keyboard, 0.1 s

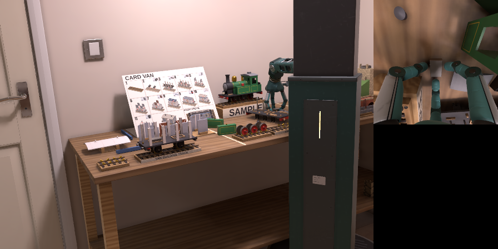R 438 420 1962, 0 100 0, 0 0 -100, 41, tips 0 -28 152, 25 15 153, -25 14 152. Base. Camera 436, -2 24 97, 100 7 0

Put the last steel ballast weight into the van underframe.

> x23 thumb 0 2 0 index -1 0 0
